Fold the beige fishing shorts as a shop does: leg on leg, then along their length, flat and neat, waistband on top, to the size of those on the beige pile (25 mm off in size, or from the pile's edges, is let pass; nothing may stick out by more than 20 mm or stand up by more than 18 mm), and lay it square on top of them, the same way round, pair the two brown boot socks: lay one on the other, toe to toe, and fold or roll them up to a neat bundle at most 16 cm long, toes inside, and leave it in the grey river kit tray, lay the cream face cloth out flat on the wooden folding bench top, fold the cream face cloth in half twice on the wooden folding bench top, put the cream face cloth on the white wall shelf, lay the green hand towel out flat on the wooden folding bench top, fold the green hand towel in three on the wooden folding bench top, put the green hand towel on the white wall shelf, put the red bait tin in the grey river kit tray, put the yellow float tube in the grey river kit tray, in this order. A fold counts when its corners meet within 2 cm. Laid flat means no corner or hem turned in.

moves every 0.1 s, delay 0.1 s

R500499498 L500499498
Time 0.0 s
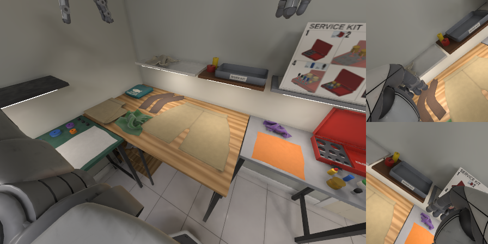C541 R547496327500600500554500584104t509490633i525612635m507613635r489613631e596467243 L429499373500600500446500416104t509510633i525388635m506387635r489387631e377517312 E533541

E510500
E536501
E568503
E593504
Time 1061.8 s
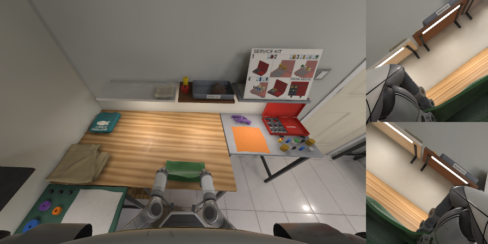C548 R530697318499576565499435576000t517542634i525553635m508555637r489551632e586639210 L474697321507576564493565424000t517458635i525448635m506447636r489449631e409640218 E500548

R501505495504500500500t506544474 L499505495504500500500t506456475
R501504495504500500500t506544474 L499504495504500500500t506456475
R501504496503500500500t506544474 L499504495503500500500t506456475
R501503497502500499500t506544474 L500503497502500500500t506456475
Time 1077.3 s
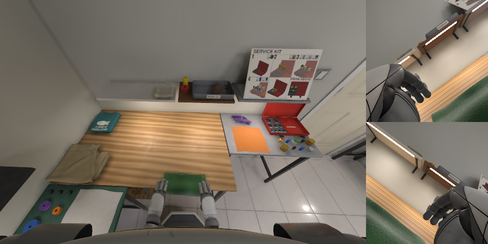C548 R527695293496572570496430572067t512510634i525592636m507593635r489594632e591633197 L474696296508572569491570429067t512491634i525408636m507407635r489407631e405634202 E500548

R500508484511502501500 L499508485510499499500
R500510485511502501500 L499510486511499499500
R500511489511501500500 L500511489511498499500
R499512494510501500500 L500512494510498499500
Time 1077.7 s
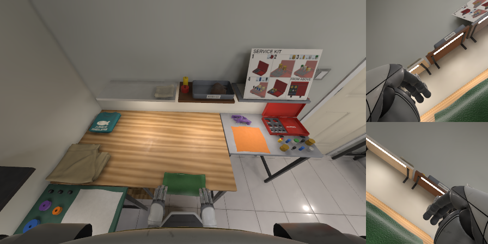C548 R527698286497559581498419559067t512510634i525592636m507593635r489594632e589635199 L473699290508559580493581441067t512491634i525408636m507407635r489407631e407635205 E500548

R500514498509501500500 L500514498509499499500
R500515500508501500500 L500515499508500499500
R500517500508500500500 L500516500508500499500
R500518501508500500500 L500517500508500499500
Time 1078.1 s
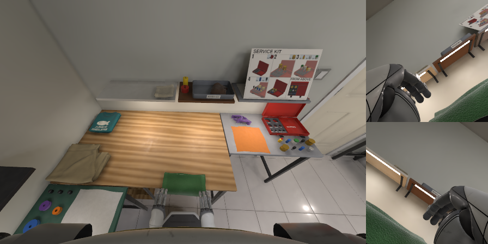C548 R527704285498547588499412547067t512510634i525592636m507593635r489594632e582639206 L473704288509547588496588453067t512491634i525408636m507407635r489407631e413639210 E500548

R500515501506500500500 L501515500506500500500
R500511501504500500500 L501512500504500500500
R500506500
R500502500 L500502500
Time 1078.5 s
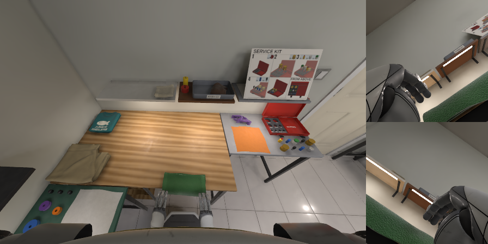C548 R527709285497539592499408539067t512510634i525592636m507593635r489594632e574643214 L473710288510539592496592462067t512491634i525408636m507407635r489407631e422643217 E500548

R500500500
L500500500
hold
hold
hold
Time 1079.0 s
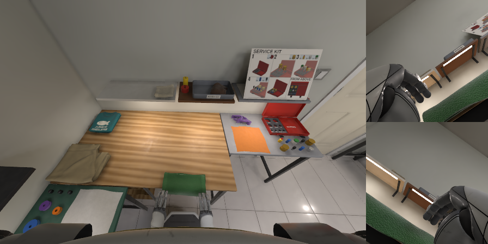C548 R527709285497539592499408539067t512510634i525592636m507593635r489594632e573643214 L473710289509539592496592461067t512491634i525408636m507407635r489407631e423643218 E500548

hold
L500500500
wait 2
R500500504 L500499505
R501501509e501502510 L501499509
R501501511e501503513 L501499511
